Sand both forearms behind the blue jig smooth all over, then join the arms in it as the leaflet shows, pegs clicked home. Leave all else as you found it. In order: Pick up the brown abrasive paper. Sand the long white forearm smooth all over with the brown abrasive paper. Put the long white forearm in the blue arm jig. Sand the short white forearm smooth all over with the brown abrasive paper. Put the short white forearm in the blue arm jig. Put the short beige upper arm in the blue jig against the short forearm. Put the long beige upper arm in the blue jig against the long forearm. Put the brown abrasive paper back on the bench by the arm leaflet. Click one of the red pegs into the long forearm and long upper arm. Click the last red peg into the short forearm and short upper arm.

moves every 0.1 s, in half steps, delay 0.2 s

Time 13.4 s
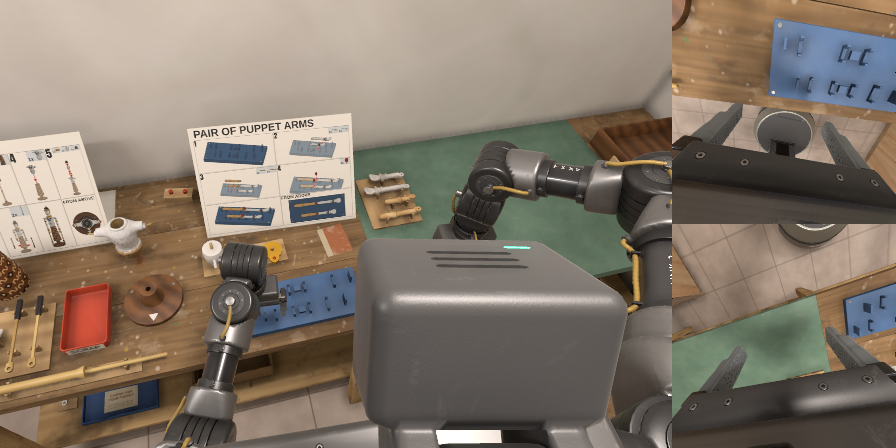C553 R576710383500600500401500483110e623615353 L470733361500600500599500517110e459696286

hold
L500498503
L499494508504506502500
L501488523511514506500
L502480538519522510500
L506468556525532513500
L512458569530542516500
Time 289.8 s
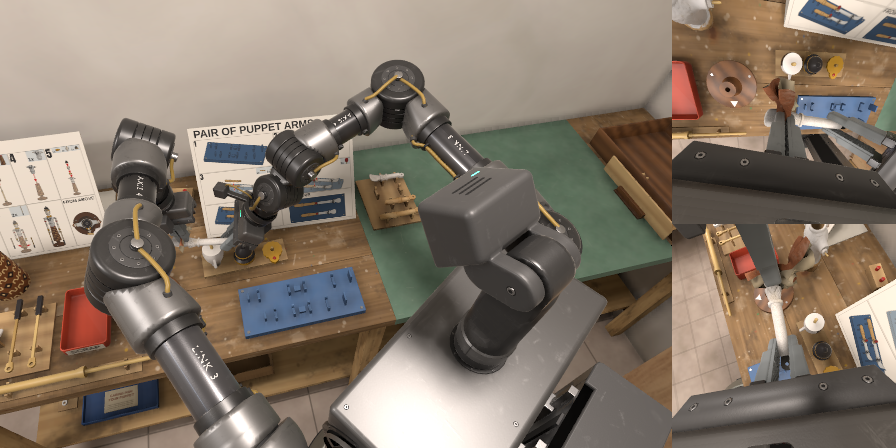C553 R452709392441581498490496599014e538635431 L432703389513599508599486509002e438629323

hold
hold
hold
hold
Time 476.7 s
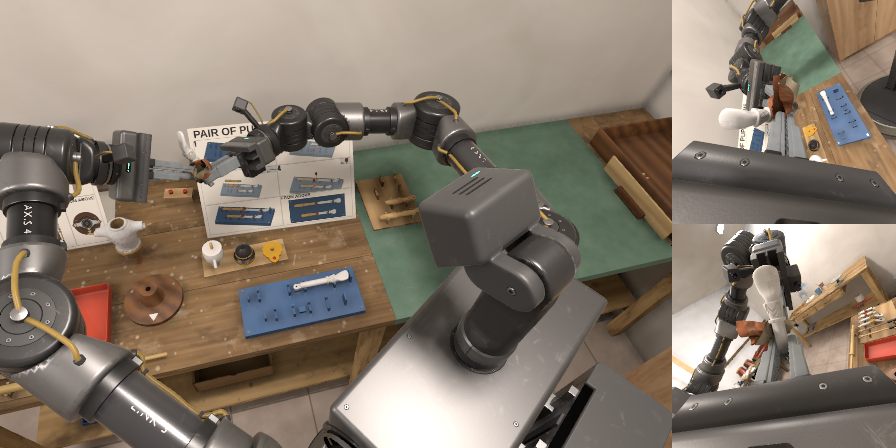C553 R449654390431494427436553556014e563660444 L446651391577551539492567427002e425620302

hold
hold
hold
hold
hold
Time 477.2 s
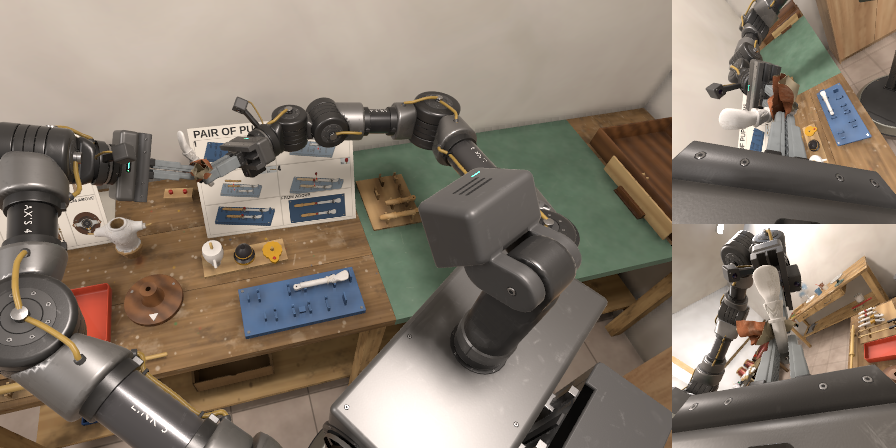C553 R449654390431494427436553556014e563660444 L446651390577551539492568427002e425620302

hold
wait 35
L503500500506496495500
L503498500512492489500
L500500500511492491500
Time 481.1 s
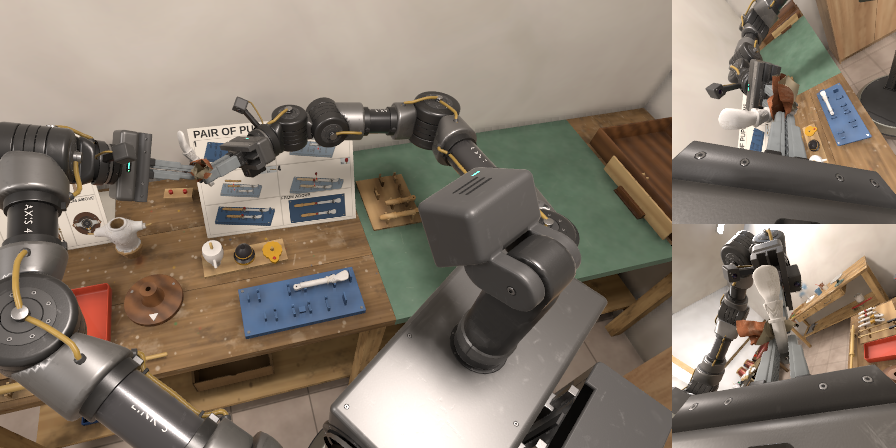C553 R449654390431494427436553556014e563660444 L446651390577551539492568427002e424621301

hold
hold
hold
hold
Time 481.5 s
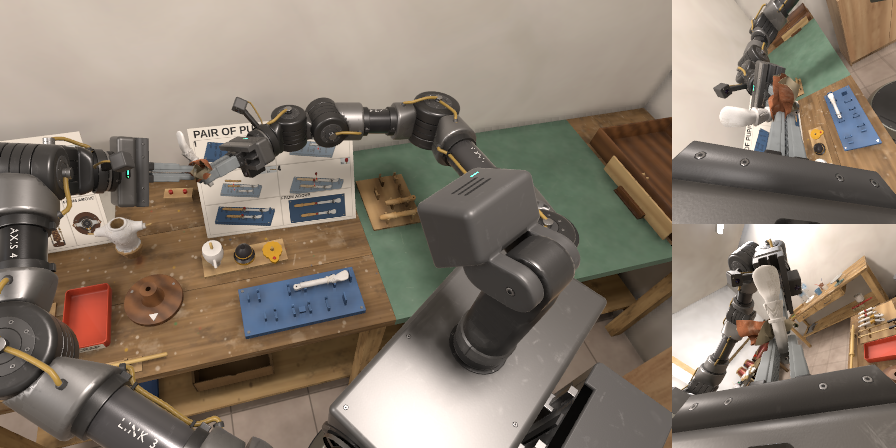C553 R449654389431495427436553556014e563660444 L446651390577545545499572430002e421627297

L500502503
L494506505
L498502504
L515490492
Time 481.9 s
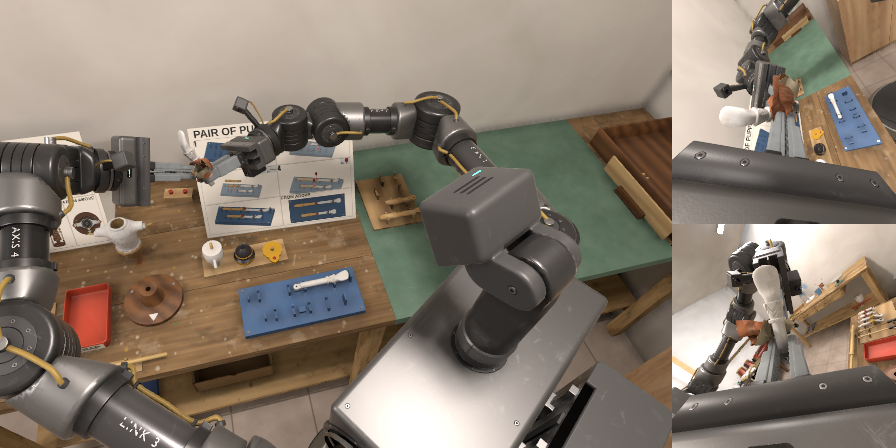C553 R449654390431494428436553556014e563660444 L446651391577545545498572430002e421627298

L516488491500500500500
L497504505
L485512513
L504498499
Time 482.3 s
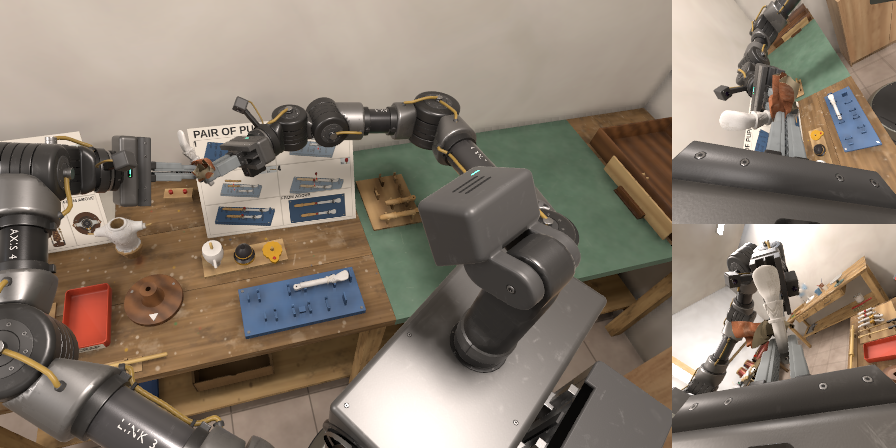C553 R449654390431494428436553556014e563660444 L448650390577545545498572430002e421627297

L516490491
L498502504
L488510511
L504498499
